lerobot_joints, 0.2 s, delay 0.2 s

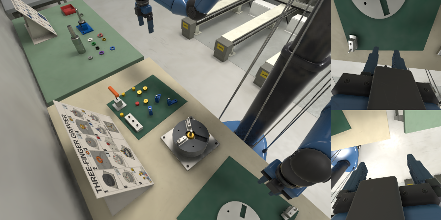R joints 72 27 78 0 -105 -72, 242 -704 227, 0 0 -100, 0 -100 0, 94. L joints 6 -10 108 0 -97 -7, 370 243 126, 0 0 -100, -3 -100 0, 34. Torso joints 845. Base. Camera 698 161 763, -31 -49 -82, -81 58 -5
{"right_j1.pos": 71.6, "right_j2.pos": 27.1, "right_j3.pos": 78.1, "right_j4.pos": 0.0, "right_j5.pos": -105.2, "right_j6.pos": -71.6, "right_grip.pos": 100, "left_j1.pos": 5.6, "left_j2.pos": -10.4, "left_j3.pos": 107.6, "left_j4.pos": 0.2, "left_j5.pos": -97.3, "left_j6.pos": -7.5, "left_grip.pos": 36, "t1.pos": 845.0, "forward.pos": 0.0, "left.pos": 0.0, "turn_left.pos": 0.0}

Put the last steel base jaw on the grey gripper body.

{"right_j1.pos": 71.6, "right_j2.pos": 27.1, "right_j3.pos": 78.0, "right_j4.pos": 0.0, "right_j5.pos": -105.2, "right_j6.pos": -71.6, "right_grip.pos": 100, "left_j1.pos": 24.9, "left_j2.pos": -11.5, "left_j3.pos": 105.9, "left_j4.pos": -0.1, "left_j5.pos": -94.0, "left_j6.pos": -27.5, "left_grip.pos": 36, "t1.pos": 845.0, "forward.pos": 0.1, "left.pos": -0.1, "turn_left.pos": 0.0}
